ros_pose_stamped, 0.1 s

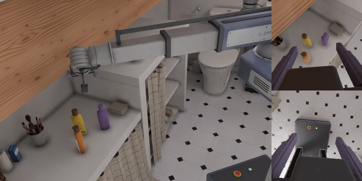R 465 -27 1132, 0 0 -100, 0 -100 0, 80. L 286 876 1200, 71 -1 -71, -1 -100 0, 80. Camera -620 887 1733, 79 -19 -58, -29 -95 -8
right_pose: {position: {x: 0.4646, y: -0.0268, z: 1.1315}, orientation: {x: 1.000, y: 0.000, z: 0.000, w: 0.001}}
right_gripper: {position: 0.0800}
left_pose: {position: {x: 0.2860, y: 0.8761, z: 1.1998}, orientation: {x: 0.924, y: -0.006, z: 0.382, w: 0.002}}
left_gripper: {position: 0.0800}

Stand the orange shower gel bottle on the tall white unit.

right_pose: {position: {x: 0.4649, y: -0.0267, z: 1.1311}, orientation: {x: 1.000, y: 0.000, z: 0.000, w: 0.001}}
left_pose: {position: {x: 0.2525, y: 0.9210, z: 1.2191}, orientation: {x: 0.901, y: -0.005, z: 0.433, w: 0.004}}
